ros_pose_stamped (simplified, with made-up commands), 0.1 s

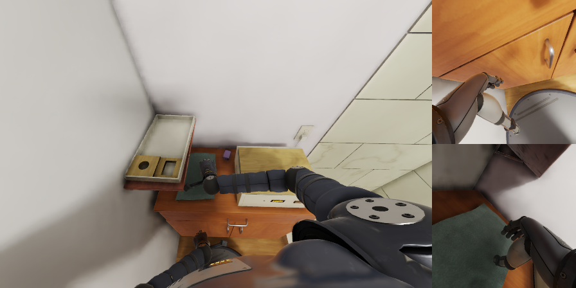R 523 -98 874, 29 -6 -96, 95 -9 29, 51, tips 14 14 125, 21 80 126, 4 80 126, -13 80 121, -28 82 109. L 240 -5 566, -26 0 -97, -97 0 26, 96, tips 15 12 123, 21 -106 124, 4 -106 125, -13 -107 122, -28 -104 102. Base. Head -19 49. Camera 124 -25 1563, 62 -21 -75, -32 -95 0
right_pose: {position: {x: 0.5234, y: -0.0977, z: 0.8737}, orientation: {x: 0.733, y: 0.664, z: 0.087, w: 0.122}}
right_gripper: {position: 0.0507}
right_thumb: {thumb_x: 0.0145, thumb_y: 0.0139, thumb_z: 0.1246}
right_index: {index_x: 0.0211, index_y: 0.0795, index_z: 0.1257}
right_middle: {middle_x: 0.0037, middle_y: 0.0797, middle_z: 0.1257}
right_ring: {ring_x: -0.0126, ring_y: 0.0800, ring_z: 0.1213}
right_little: {little_x: -0.0276, little_y: 0.0821, little_z: 0.1095}
left_pose: {position: {x: 0.2404, y: -0.0049, z: 0.5657}, orientation: {x: 0.702, y: -0.700, z: -0.092, w: 0.091}}
left_gripper: {position: 0.0960}
left_thumb: {thumb_x: 0.0151, thumb_y: 0.0120, thumb_z: 0.1231}
left_index: {index_x: 0.0211, index_y: -0.1057, index_z: 0.1242}
left_middle: {middle_x: 0.0040, middle_y: -0.1062, middle_z: 0.1253}
left_ring: {ring_x: -0.0125, ring_y: -0.1069, ring_z: 0.1216}
left_little: {little_x: -0.0282, little_y: -0.1044, little_z: 0.1022}
base: {forward: 0.0000, left: 0.0000, turn_left: 0.000}
head: {pan: -0.329, tilt: 0.853}

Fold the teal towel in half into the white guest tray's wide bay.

right_pose: {position: {x: 0.5433, y: -0.0895, z: 0.8653}, orientation: {x: 0.754, y: 0.645, z: 0.081, w: 0.091}}
right_gripper: {position: 0.0509}
right_thumb: {thumb_x: 0.0149, thumb_y: 0.0145, thumb_z: 0.1250}
right_index: {index_x: 0.0209, index_y: 0.0795, index_z: 0.1256}
right_middle: {middle_x: 0.0037, middle_y: 0.0798, middle_z: 0.1257}
right_ring: {ring_x: -0.0127, ring_y: 0.0801, ring_z: 0.1212}
right_little: {little_x: -0.0276, little_y: 0.0823, little_z: 0.1094}
left_pose: {position: {x: 0.2405, y: -0.0045, z: 0.5658}, orientation: {x: 0.702, y: -0.700, z: -0.092, w: 0.091}}
left_index: {index_x: 0.0211, index_y: -0.1056, index_z: 0.1242}
left_ring: {ring_x: -0.0126, ring_y: -0.1069, ring_z: 0.1215}
